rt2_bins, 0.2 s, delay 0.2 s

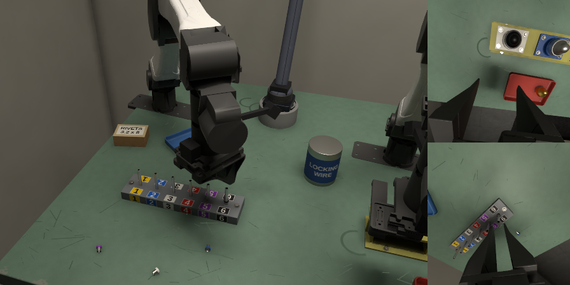R 366 -3 92, -1 0 -100, 44 90 -1, 21. L 397 295 120, -4 -1 -100, -5 100 -1, 75. Camera 899 188 577, -75 -31 -59, -38 92 0

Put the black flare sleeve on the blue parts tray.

0 127 127 113 127 130 128 185 128 128 128 128 128 128 0
